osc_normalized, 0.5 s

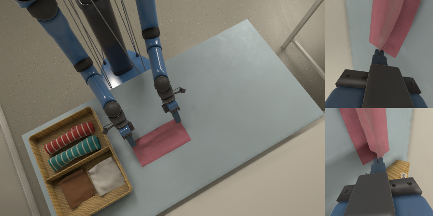R 637 -179 59, 69 0 -72, 72 0 69, 2. L 641 85 59, 69 0 -72, -72 0 -69, 2. Base. Camera 932 -107 1318, -29 12 -95, 49 87 -4

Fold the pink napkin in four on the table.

[-0.066, 0.004, -0.166, 0.000, 0.037, 0.002, 1.00, -0.065, 0.001, -0.167, 0.001, 0.041, -0.001, 0.97, 0.000, 0.000, 0.000]
